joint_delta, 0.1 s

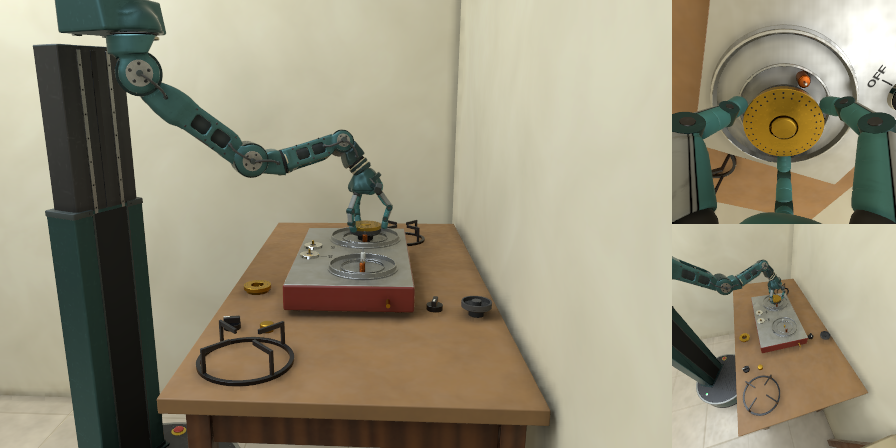R joints -48 44 61 -21 -70 -148, 499 409 121, 0 0 -100, -96 -29 0, 90, tips 0 -54 152, 46 27 153, -46 26 152. Torso joints 760. Base. Camera 1165 -1065 527, -45 86 -24, 89 46 -1

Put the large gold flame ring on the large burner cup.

R501501518502483493508t500494500i505503500m495503500 B500500500
